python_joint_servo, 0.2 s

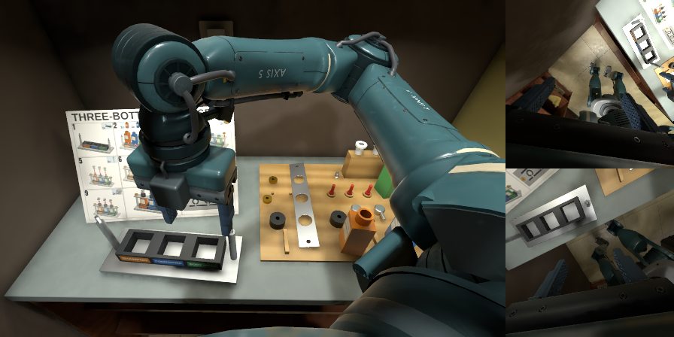R joints 96 36 -76 128 -76 100 -38, 311 -102 271, 0 0 -100, -75 -66 0, 76. L joints -11 140 49 90 -36 111 -141, 331 253 542, 0 0 -100, 0 -100 0, 110. Torso joints 463. Base. Head -35 41. Camera 98 -49 549, 61 -43 -66, -58 -82 0
right.servo_j([1.678, 0.636, -1.335, 2.235, -1.319, 1.750, -0.657])
right.gripper.move(0.076)
left.servo_j([-0.187, 2.447, 0.860, 1.574, -0.629, 1.931, -2.466])
left.gripper.move(0.110)
torso.move(0.463)
base.move(0.000, 0.000, 0.000)
head.move(-0.614, 0.721)

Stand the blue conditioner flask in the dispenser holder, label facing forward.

right.servo_j([1.638, 0.872, -1.332, 2.262, -1.351, 1.768, -0.660])
right.gripper.move(0.073)
head.move(-0.611, 0.720)
